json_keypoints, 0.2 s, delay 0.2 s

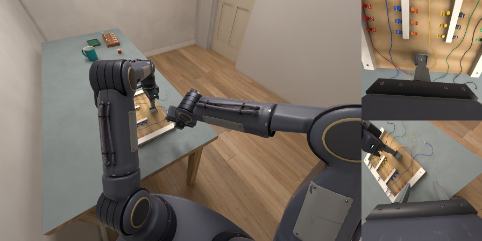R 419 198 132, 34 37 -87, 22 -92 -31, 60. L 544 399 54, 0 0 -100, 60 80 0, 0. Camera 45 30 630, 60 24 -77, 37 -93 0
{"right": {"points": [378.7, 153.6, 235.9, 410.0, 235.2, 144.5, 428.0, 161.3, 119.7]}, "left": {"points": [543.4, 399.6, 174.2, 549.6, 407.2, 54.2, 537.6, 391.2, 54.2]}}

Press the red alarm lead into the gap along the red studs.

{"right": {"points": [378.2, 153.8, 236.1, 409.6, 235.4, 144.7, 427.5, 161.5, 119.9]}, "left": {"points": [545.3, 399.2, 173.7, 551.2, 406.9, 53.6, 539.2, 390.8, 53.7]}}
